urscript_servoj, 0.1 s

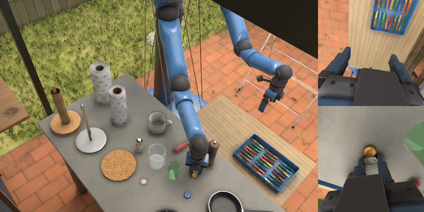R joints 30 53 41 5 -95 22, 636 -513 15, 4 8 -100, -78 -62 -8, 31. L joints -21 50 65 0 -114 21, 643 -6 101, 0 0 -100, 0 -100 0, 94. Torso joints 592. Base. Camera 945 -1070 1182, -46 45 -77, 66 75 4
servoj([0.5221, 0.9289, 0.7232, 0.0897, -1.6622, 0.3800]) # right
rq_move(172) # right
servoj([-0.3743, 0.8643, 1.1273, 0.0000, -1.9918, 0.3744]) # left
rq_move(0) # left
set_torso([0.592])
set_base([0.000, 0.000, 0.0000])

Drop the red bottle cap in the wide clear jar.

servoj([0.5222, 0.9262, 0.7374, 0.0898, -1.6731, 0.3808]) # right
rq_move(255) # right
set_base([0.000, 0.000, 0.0001])
